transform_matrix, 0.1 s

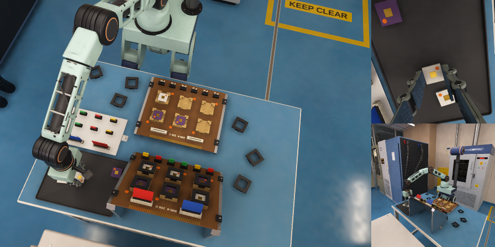R 681 -93 879, 1 0 -100, 100 4 1, 34. Base. Camera 853 250 1918, -40 -2 -91, -22 97 7
matrix: -0.044 0.999 0.006 0.681 0.999 0.044 0.003 -0.093 0.003 0.006 -1.000 0.879; gripper: 0.034
base: 0.000 0.000 0.000

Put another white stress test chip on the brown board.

matrix: -0.044 0.999 0.007 0.681 0.999 0.044 0.003 -0.093 0.003 0.007 -1.000 0.883; gripper: 0.025
